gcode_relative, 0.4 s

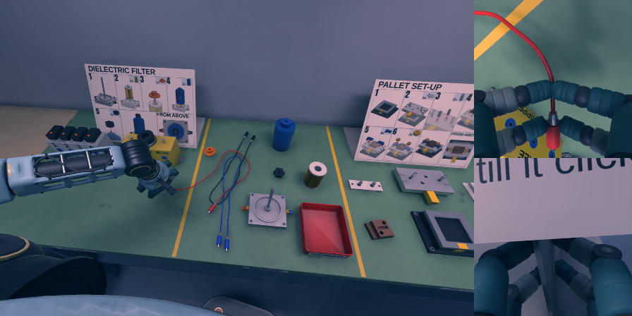R 104 -747 309, 7 -100 -2, -85 -5 -52, 0, tips 19 -9 130, 19 4 131, -19 7 131, -19 -5 131. L 406 357 66, 25 13 -96, -89 42 -18, 0, tips 19 5 109, 19 -6 110, -19 -12 107, -19 13 108. Base. Camera 123 20 664, 59 17 -79, 28 -96 0

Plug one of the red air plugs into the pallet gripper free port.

T1 G91 G1 X-0.1 Y0.3 Z0.2
T2 G91 G1 X-2.5 Y41.8 Z-5.9 A4.2 B12.2 C-21.5 S0.0
